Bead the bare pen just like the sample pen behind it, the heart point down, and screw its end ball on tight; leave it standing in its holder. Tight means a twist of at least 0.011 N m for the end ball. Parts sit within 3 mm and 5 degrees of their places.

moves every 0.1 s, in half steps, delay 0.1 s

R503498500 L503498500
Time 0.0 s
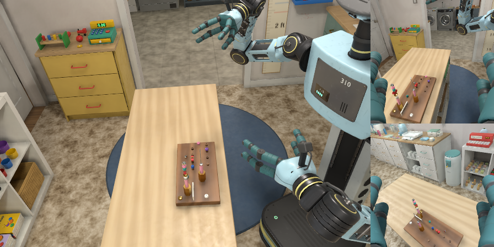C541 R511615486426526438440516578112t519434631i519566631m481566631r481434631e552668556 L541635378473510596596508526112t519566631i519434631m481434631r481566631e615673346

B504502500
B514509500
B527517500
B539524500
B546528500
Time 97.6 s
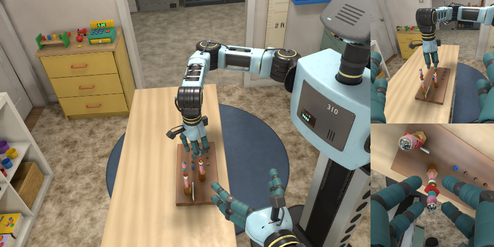C541 R493688428500600500436500577022t519481631i519519631m481519631r481481631e511640503 L520635348473510596596508526112t519566631i519434631m481434631r481566631e595673317

R520498492500372500500e497498491
R521500493500372500500
R523498498500372500500
R523500503500372500500
R521498508499370499500
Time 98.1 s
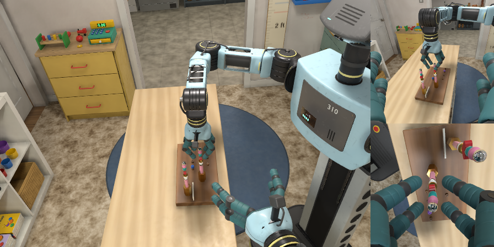C541 R497688427500600500400500492022t519481631i519519631m481519631r481481631e510640502 L520635348473510596596508526112t519566631i519434631m481434631r481566631e595673317

R520498509499372499500
R518500513500372500500e504500510
R515500516500372500500e505498514
R512500519500370500500e507498519
R509498521501370499500
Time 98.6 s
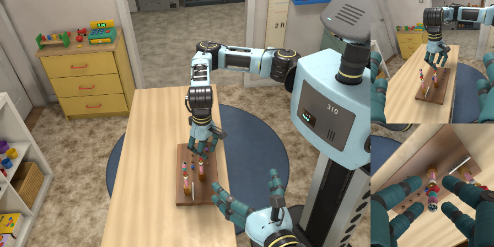C541 R501688429500600500449500414022t519481631i519519631m481519631r481481631e512641505 L520635348473510596596508526112t519566631i519434631m481434631r481566631e595673317

R505500523500372500500
R501500521500378500500
R500500514500414500500
hold
R503498503
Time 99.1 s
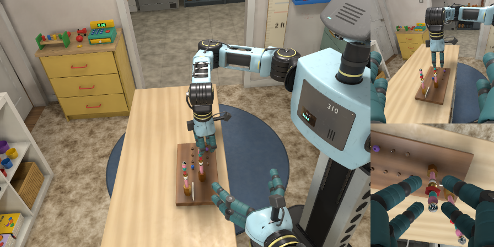C541 R501688433500600499527499404022t519481631i519519631m481519631r481481631e513642508 L520635348473510596596508526112t519566631i519434631m481434631r481566631e595673317

hold
hold
R501502501500500500500t500505500i500496500m500496500r500505500
hold
Ri500496500m500496500r500505500
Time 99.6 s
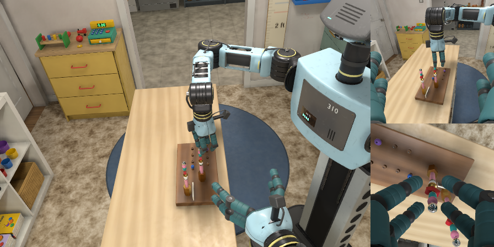C541 R501688433500600500532500405019t519483631i519518631m481518631r481483631e513642508 L520635348473510596596508526112t519566631i519434631m481434631r481566631e595673317

Rt500505500i500496500m500496500r500505500
R503500500t500505500i500496500m500496500r500505500
Rt500505500i500496500m500496500r500505500
Rt500505500i500496500m500501500r500500499
R503500500500504500500t500505500i500496500m500501500r500500499
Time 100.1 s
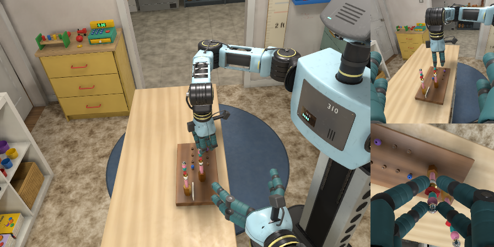C541 R501688433500600500532500405006t519490631i519512631m481514631r481487632e513642508 L520635348473510596596508526112t519566631i519434631m481434631r481566631e595673317

R504500499500520500500t500505500i500496500
R503500494500544500500i500496500
R503498489500580500500i500495500e495496486
R500498483500608500500i500498499m500497499r500502499e492494480
R499498482500626500500t500503499i500497499m500495499r500504499e492492480
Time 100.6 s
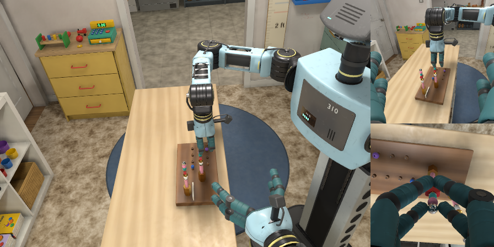C541 R501689431501600500493500400000t519494631i519508632m481515631r481487631e512642506 L520635348473510596596508526112t519566631i519434631m481434631r481566631e595673317

R495498480500634500500i500497498e492494480
R491500481500636500500m500496499e492498480
R486500486500636500500e493496481
R485500490500634503500
R482498492500634503500
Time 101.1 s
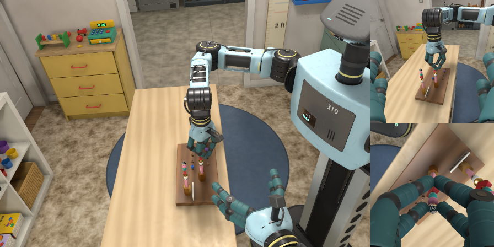C541 R499689427501600500412501452000t519495631i519508631m481514631r481487631e511640502 L520635348473510596596508526112t519566631i519434631m481434631r481566631e595673317

R480498497500634503500
R480498502499634501500
R481498507499634501500e500498500
R483498511500632500500e501496504
R486500511500616500500e501496504
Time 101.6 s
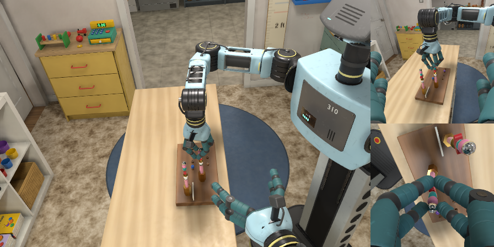C541 R494688427500600500412500547000t519495631i519508631m481513631r481487631e510640502 L520635348473510596596508526112t519566631i519434631m481434631r481566631e595673317

R490500510500596500500e503494506
R494500508500572500500e501500504
R496498510500558500500e503498506
R498498507500544500500
R500500508501534501500
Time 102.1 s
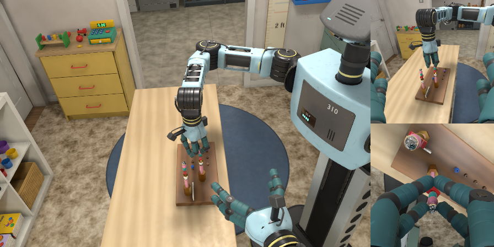C541 R493689429500600500448500586000t519495631i519508631m481513631r481487631e511640503 L520635348473510596596508526112t519566631i519434631m481434631r481566631e595673317

R501498504501520501500
hold
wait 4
Rt500500499i500498499m500498499r500503499
Rt500493500i500504500m500502500r500498500
Rt500486500i500511500m500507500r500493500
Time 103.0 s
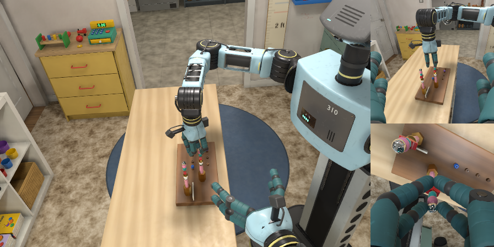C541 R493689429500600500459500591000t519495631i519509631m481514631r481487631e511640503 L520635348473510596596508526112t519566631i519434631m481434631r481566631e594674316

Rt500484500i500513500m500508500r500491500
hold
hold
hold
hold
R501490501
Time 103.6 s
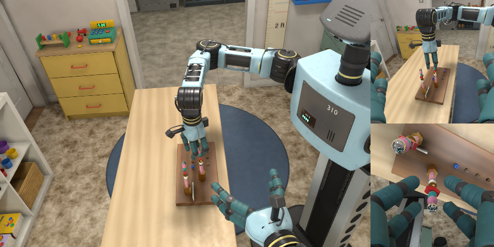C541 R492689429500600500459500591027t519478631i519521631m481522631r481478631e511640503 L520635348473510596596508526112t519566631i519434631m481434631r481566631e594674316

R501472501
R507450504
R520432512
R533428521
R545432527
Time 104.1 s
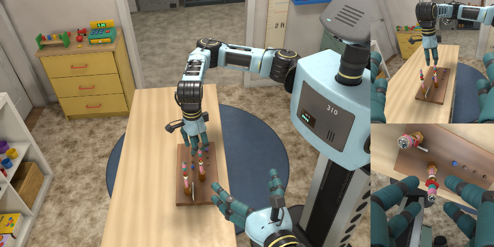C541 R493682430500600500459500591028t519478631i519522631m481522631r481478631e511637504 L520635348473510596596508526112t519566631i519434631m481434631r481566631e594674316

R547440529
R546450528
R535464522
R521480513
hold
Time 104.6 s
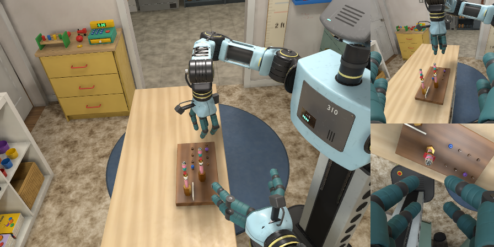C541 R502669435499600500459500591028t519478631i519522631m481522631r481478631e514634509 L521635348473510596596508526112t519566631i519434631m481434631r481566631e594674316

hold
hold
hold
hold
hold
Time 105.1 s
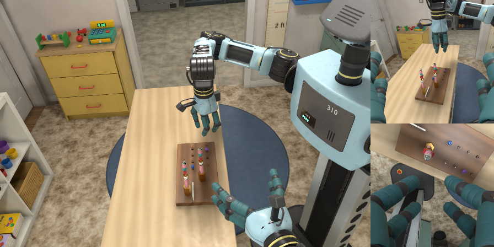C541 R503669436500600500459500591028t519478631i519522631m481522631r481478631e514633509 L520635348473510596596508526112t519566631i519434631m481434631r481566631e594674316

hold
hold
hold
hold
hold
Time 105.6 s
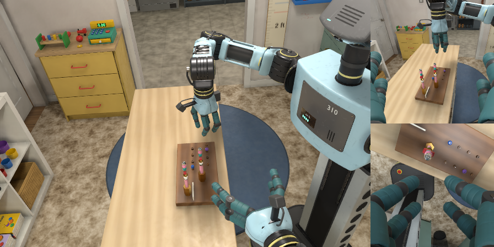C541 R503669436500600500459500591028t519478631i519522631m481522631r481478631e514633509 L520635348473510596596508526112t519566631i519434631m481434631r481566631e594674316

done
